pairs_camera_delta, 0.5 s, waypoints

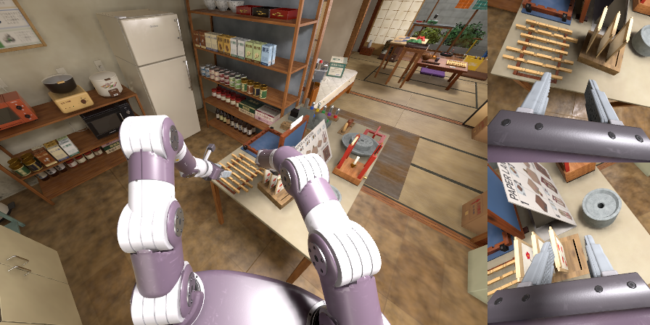R 216 33 843, 61 21 76, 53 61 -59, 48. L -93 38 814, 45 10 89, 78 45 -45, 53. Base. Camera 1668, 0 -70 -71

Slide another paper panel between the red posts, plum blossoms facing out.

R: position x=+1 y=+0 z=+0 rotation rx=+0.0 ry=-0.1 rz=+0.1 | L: position x=+1 y=+0 z=+0 rotation rx=+0.0 ry=-0.1 rz=+0.1 | base forward=+9 left=+79 turn_left=-1.7
